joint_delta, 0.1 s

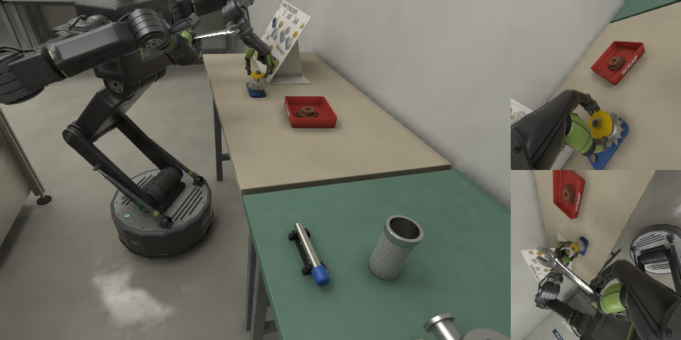R joints 85 77 -67 120 -34 63 -73, 342 -132 1103, -24 96 15, 27 21 -94, 1, tips 15 38 124, 24 54 126, 7 54 125, -10 43 55, -22 42 50. L joints 108 43 -100 123 65 -83 89, 457 132 938, 0 0 -100, -99 -11 0, 51, tips 15 -13 124, 24 -79 125, 6 -79 125, -10 -42 56, -22 -42 50. Torso joints 327. Base. Camera 793 -919 1325, -23 75 -61, 94 33 4

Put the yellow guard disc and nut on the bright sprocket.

R500500500500500500500499t501513496i497489496m499495497r500500500l500500500 L490500495503487503507485t501488499i499507499m500506499r500501500l500500500 B500500500
